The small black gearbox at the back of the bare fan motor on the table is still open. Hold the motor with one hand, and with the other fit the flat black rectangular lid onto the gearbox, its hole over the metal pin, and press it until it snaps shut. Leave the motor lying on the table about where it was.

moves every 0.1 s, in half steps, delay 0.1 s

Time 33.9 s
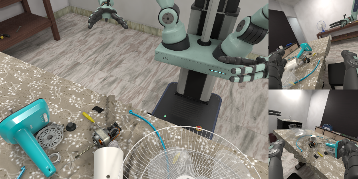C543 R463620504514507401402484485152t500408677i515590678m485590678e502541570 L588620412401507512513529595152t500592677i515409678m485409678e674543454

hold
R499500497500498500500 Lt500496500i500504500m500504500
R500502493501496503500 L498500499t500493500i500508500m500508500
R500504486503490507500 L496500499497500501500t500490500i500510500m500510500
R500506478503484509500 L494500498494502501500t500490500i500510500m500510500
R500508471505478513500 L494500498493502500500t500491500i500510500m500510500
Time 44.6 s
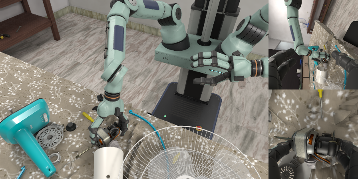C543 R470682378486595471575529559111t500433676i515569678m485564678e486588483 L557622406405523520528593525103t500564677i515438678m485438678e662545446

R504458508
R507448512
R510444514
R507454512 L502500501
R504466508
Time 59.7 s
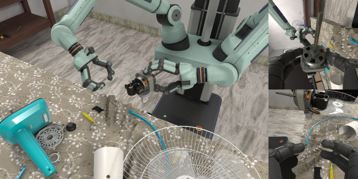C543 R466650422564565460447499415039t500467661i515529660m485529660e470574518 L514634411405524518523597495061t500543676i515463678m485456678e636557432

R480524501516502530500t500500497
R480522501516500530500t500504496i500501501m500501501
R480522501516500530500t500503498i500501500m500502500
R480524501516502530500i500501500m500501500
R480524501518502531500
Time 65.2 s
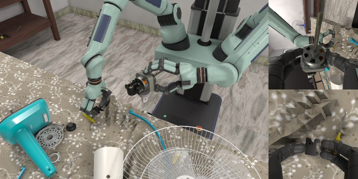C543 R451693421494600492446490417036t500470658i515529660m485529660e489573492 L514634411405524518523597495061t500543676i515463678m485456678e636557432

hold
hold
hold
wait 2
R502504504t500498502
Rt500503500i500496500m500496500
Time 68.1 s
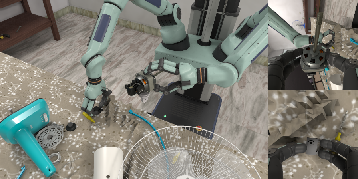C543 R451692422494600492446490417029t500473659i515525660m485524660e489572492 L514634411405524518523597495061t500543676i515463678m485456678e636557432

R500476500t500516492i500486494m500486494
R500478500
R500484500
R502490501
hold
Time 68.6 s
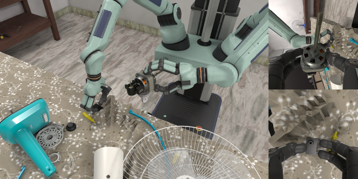C543 R451688422494600492446490417029t500473660i515524660m485523660e490570493 L514634411405524518523597495061t500543676i515463678m485456678e636557432

hold
hold
hold
R503498499
R507500497
R512500493
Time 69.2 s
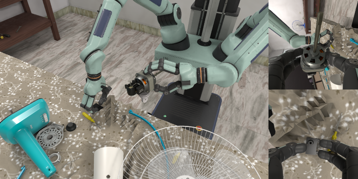C543 R452687422494600492446490417029t500472660i515524660m485523660e490570493 L514634411405524518523597495061t500543676i515463678m485456678e636557432

R516500491
R516500491
R514500493
R512500493
R509500494
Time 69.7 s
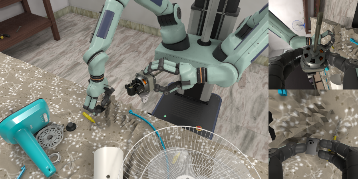C543 R455688420494600492446490417029t500472660i515524660m485523660e492569492 L514634411405524518523597495061t500543676i515463678m485456678e636557432

hold
hold
hold
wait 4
R506498499
R511496495
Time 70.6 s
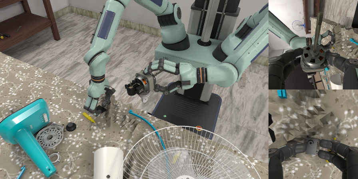C543 R456688419494600492446490417029t500472660i515524660m485523660e492570491 L514634411405524518523597495061t500543676i515463678m485456678e636557432

R514494493
R516490491
R514482493
R512474493
R508474496
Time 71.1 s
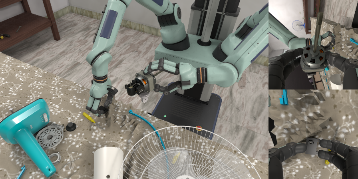C543 R459686417494600492446490417029t500472660i515524660m485523660e494569491 L514634411405524518523597495061t500543676i515463678m485456678e636557432

R504480498
hold
R502496501
R502498501
hold
hold
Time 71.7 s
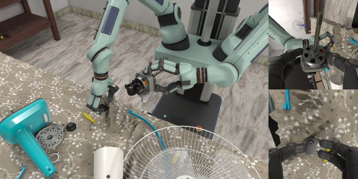C543 R460682416494600492446490417029t500472660i515524660m485523660e496567491 L514634411405524518523597495061t500543676i515463678m485456678e636557432

R499492502500504500500
R499484502501508498500
R499474502499514497500
R497464501501520496500
R496452502501526496500
R496442502501532496500
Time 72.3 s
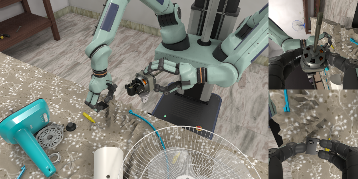C543 R459677417495600493438492422029t500472660i515524660m485523660e496565492 L514634411405524518523597495061t500543676i515463678m485456678e636557432

R497436505502536494500
R495434504502536494500
R499434502502536494500
R502434504500538493500
R506434502500538493500
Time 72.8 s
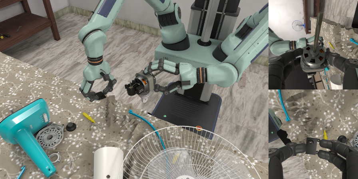C543 R458663417498600494418495442029t500472660i515524660m485523660e500561494 L514634411405524518523597495061t500543676i515463678m485456678e636557432

R509436504502536494500
R513436502502536494500
R515436503502538494500
R518436502502538494500
R518436502503536492500
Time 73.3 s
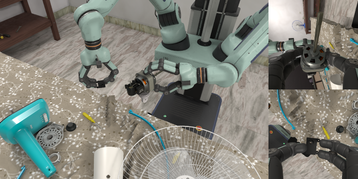C543 R461644418503600495403501477029t500472660i515524660m485523660e503557497 L514634411405524518523597495061t500543676i515463678m485456678e636557432

R519436501501536491500
R519438501500536493500
R526442498502536494500
R531446494502538494500
R535452487502538494500
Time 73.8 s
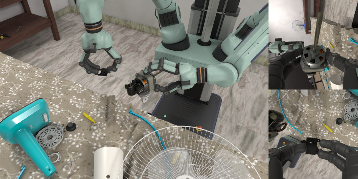C543 R465629418507600494400507506029t500472660i515524660m485523660e507553498 L514634411405524518523597495061t500543676i515463678m485456678e636557432

R539456485502536494500
R545460480502536494500
R549466478500536493500
R552474477500538493500
R553480475502536494500
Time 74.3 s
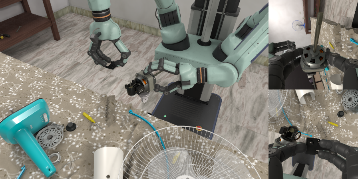C543 R477617413510599492410513542029t500472660i515524660m485523660e513551497 L514634411405524518523597495061t500543676i515463678m485456678e636557432

R556488475502534494500
R556496475502530494500
R549500478501524496500
R542504480499518497500
R532504485499510497500
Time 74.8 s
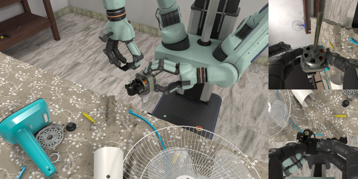C543 R491614406513599490427516567029t500472660i515524660m485523660e519551494 L514634411405524518523597495061t500543676i515463678m485456678e636557432

R523504491498504499500
R512502496
R504500501500502500500
hold
R500498500
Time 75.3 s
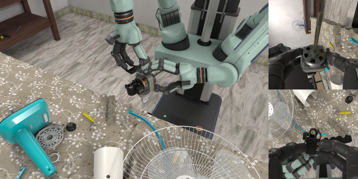C543 R496615404513598489431517570029t500472660i515524660m485523660e522550494 L514634411405524518523597495061t500543676i515463678m485456678e636557432

hold
hold
R498506499
R494512494
R492520490
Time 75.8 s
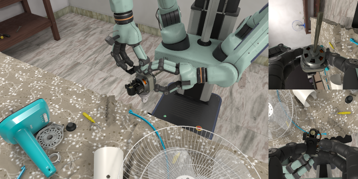C543 R496616403513598489431517571029t500472660i515524660m485523660e522550493 L514634411405524518523597495061t500543676i515463678m485456678e636557432

R491524489498500499500 Lm500522495
R494526491
R499522494
R501516498
R501508498
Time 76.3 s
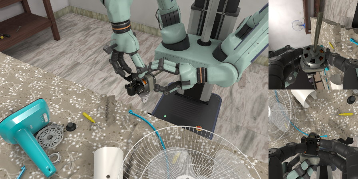C543 R494622401514598488431518571029t500472660i515524660m485523660e520553490 L514634411405524518523597495061t500543676i515463678m485456678e636557432

R500504500
hold
hold
hold
R502500501
R502504501
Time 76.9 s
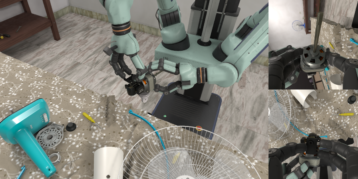C543 R494623401514598488431518570029t500472660i515524660m485523660e520553490 L514634411405524518523597495061t500543676i515463678m485456678e636557432

R502506501
R502506501
R502508501
R502510501
R503512499
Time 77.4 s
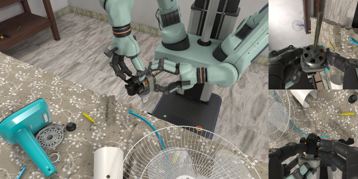C543 R494626401514598488431518570029t500472660i515524660m485523660e520553490 L514634411405524518523597495061t500543676i515463678m485456678e636557432

R503514499
R503516499
R503514499
hold
R502502501
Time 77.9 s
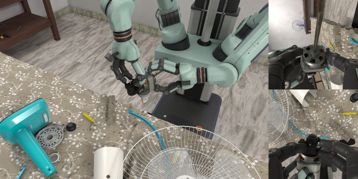C543 R495629400514598488431518571029t500472660i515524660m485523660e521553490 L514634411405524518523597495061t500543676i515463678m485456678e636557432

hold
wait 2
Rt500509496i500493498m500493498
Rt500500501i500499500m500499500
Rt500499500i500501500m500501500
hold
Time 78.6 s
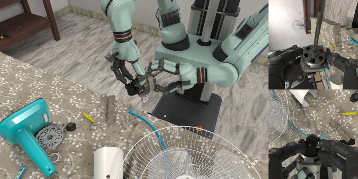C543 R495630400514598488431518571029t500472660i515524661m485523660e521553490 L514634411405524518523597495061t500543676i515463678m485456678e637557432

Rt500498500i500502500m500502500
Rt500497499i500504500m500505500
hold
Rt500499499
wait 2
Rt500501500
hold
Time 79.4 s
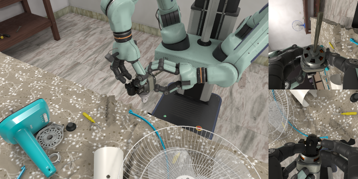C543 R495630400514598488431518571037t500469659i515529661m485528660e521553490 L514634411405524518523597495061t500543676i515463678m485456678e636557432

R501496503502502501500
R502494504505506503500
R503494502506506506500
R503496502502504504500
hold
R499498502
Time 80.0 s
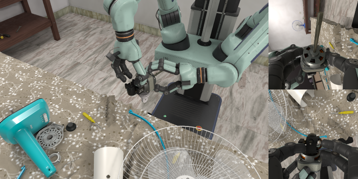C543 R495629401511599490433514573036t500470659i515529661m485528660e522553489 L514634411405524518523597495061t500543676i515463678m485456678e636557432

hold
Rt500502500i500498500m500498500
Rt500505500i500494500m500495500
R499500502m500495500
Rt500504500i500494500m500495500
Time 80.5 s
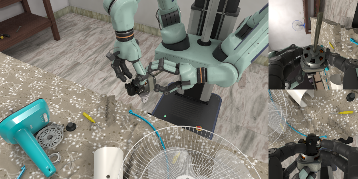C543 R495629401511599490434514573032t500472659i515527661m485526660e522553489 L514634411405524518523597495061t500543676i515463678m485456678e636557432

R502500501t500503500m500496500
R502500501
Rt500499499i500498499m500498499
Rt500502498i500497498m500496498
Rt500501500i500500499m500501500
Ri500501501m500501501
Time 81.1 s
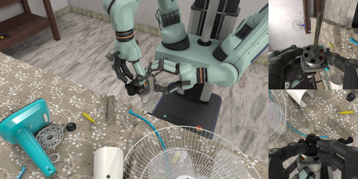C543 R495629401511599490434514573020t500477658i515519659m485519659e522553489 L514634411405524518523597495061t500543676i515463678m485456678e636557432

R502500501i500502501
hold
R502500501
R502502501
R500504500
R500506500
R502506501
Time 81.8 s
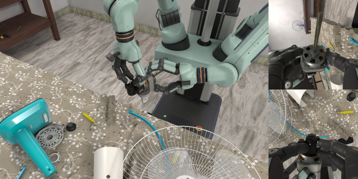C543 R495630401511599490434514573021t500477659i515521660m485521660e522553489 L514634411405524518523597495061t500543676i515463678m485456678e636557432

R502508501
R503510499t500501500
R503512499
R503512499
hold
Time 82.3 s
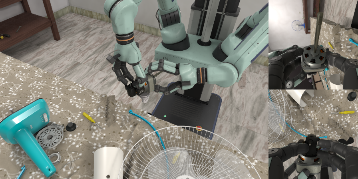C543 R495631401511599490434514573021t500478658i515521660m485521660e522553489 L514635411405524518524597495061t500544676i515464678m485457678e636557432

hold
hold
R502500501m500501501
R502494501
R501486503
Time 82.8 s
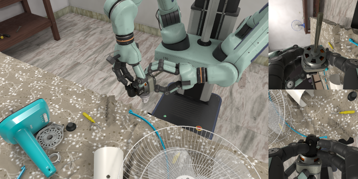C543 R495631401511599490433514573020t500478658i515521660m485521659e522554489 L514634411405525518524597495060t500545676i515465678m485458678e636556432

R499478504
R497464505
R497454505
R497458505
R498468503m500499500
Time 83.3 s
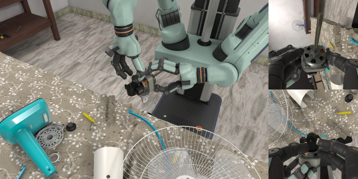C543 R494625401511599490434514573020t500478659i515521660m485521660e522553490 L514634411405524518523597495060t500545676i515465678m485458678e636557432

R499482502
hold
hold
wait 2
R499498504498498499500t500498500i500501500m500502500
R496496507496496499500t500494500i500505500m500505500
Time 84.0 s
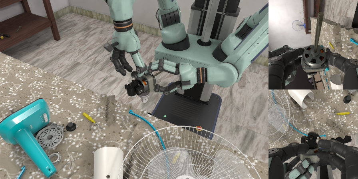C543 R494621402511599490434514573020t500478659i515521660m485520660e522553490 L514634411405524518523597495060t500545676i515465678m485458678e636557432

R492494512490494500500t500491500i500508500m500509500
R491494513486490500500t500489501i500510500m500511500
R490494515479486498500t500489503i500511503m500511503
R487494515477482499500t500489508i500512508m500511508
R489494517474482499500t500490511i500510511m500510511
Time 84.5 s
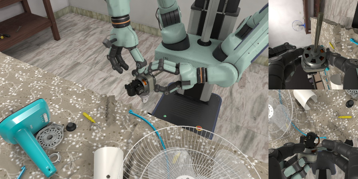C543 R492620404512597481428522566044t500466660i515532661m485532661e520548498 L514634411405524518523597495060t500545676i515465678m485458678e636557432

R490494515474482499500t500492513i500511514m500511514
R489494517474482499500t500492510i500510510m500510510
R487494515475482498500t500489505i500511505m500511505
R489494517475482498500t500488502i500510502m500510502
R489496517474482499500t500488500i500511500m500511500
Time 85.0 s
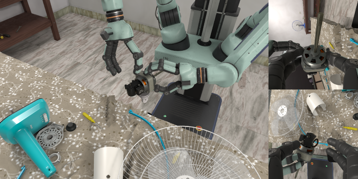C543 R489618407518591462419536547077t500450677i515550678m485550678e514542513 L514634411405524518523597495060t500545676i515465678m485458678e636557432

R490500515474482499500t500489500i500511500m500511500
R490502515474482499500t500489500i500511500m500511500
R491508513475480498500t500489500i500512500m500512500
R493510514475480498500t500489500i500512500m500511500
R493512514473482496500t500488500i500511500m500511500
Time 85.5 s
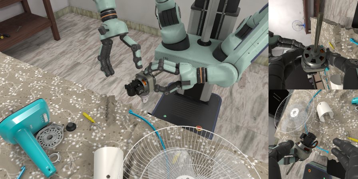C543 R486619410527580446413545523113t500431677i515567678m485567678e507540524 L514634411405524518523597495060t500545676i515465678m485458678e636557432

R493510517473482496500t500489500i500511500m500511500
R493512517475482498500t500492500
R493512514474482499500
R494512513474480499500
R493512514474480499500
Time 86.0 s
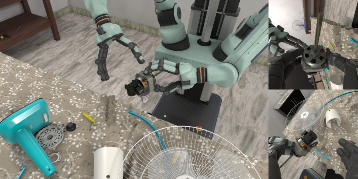C543 R485622413538565435413548498143t500416677i515582678m485582678e500542530 L514634411405524518523597495060t500545676i515465678m485458678e636557432

R491512513475482498500
R494512513475482498500
R495512511473480496500
R495512511472480498500
R497514508474482499500
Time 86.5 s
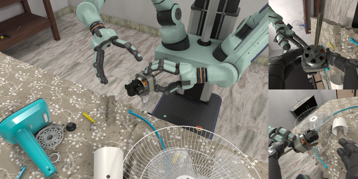C543 R483624416551549429416546472143t500416677i515582678m485582678e492548530 L514634411405524518523597495060t500545676i515465678m485458678e636557432

R499514504474482499500
R502516501475482498500
R503518499475482498500
R504516498475482498500
R506516499472482498500
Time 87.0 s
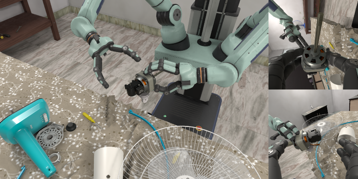C543 R483628417563532429423538448143t500416677i515582678m485582678e482556527 L514634411405524518523597495060t500545676i515465678m485458678e636557432

R507516497472480498500
R505518496475480498500
R505518496475482498500
R504518498475482498500
R506516499474482499500
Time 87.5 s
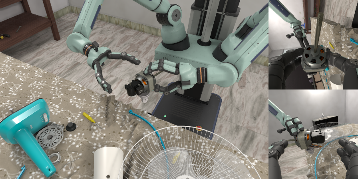C543 R485632416575515436434524429143t500416677i515582678m485582678e472570522 L514634411405524518523597495060t500545676i515465678m485458678e636557432

R505518496474482499500
R507518497479484498500
R505516496484488499500
R504510498488492499500
R504508501491494499500
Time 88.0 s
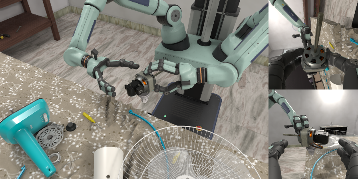C543 R486636416584503445445510417143t500416677i515582678m485582678e464585517 L514634411405524518523597495060t500545676i515465678m485458678e636557432

hold
hold
hold
hold
hold
R509500494
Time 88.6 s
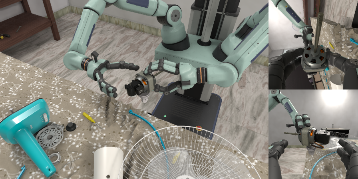C543 R487638416585499448448506415143t500416677i515582678m485582678e463588516 L514634411405524518523597495060t500545676i515465678m485458678e636557432

R519502489
R530502481498500499500
R533500479
R538498480
R538498480
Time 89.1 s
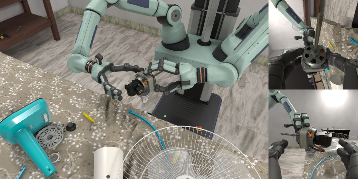C543 R493638412585499448448506415143t500416677i515582678m485582678e464588514 L514634411405524518523597495060t500545676i515465678m485458678e636557432

R535498480500500500500
R535498480
R530498484
R521498490
R511500495
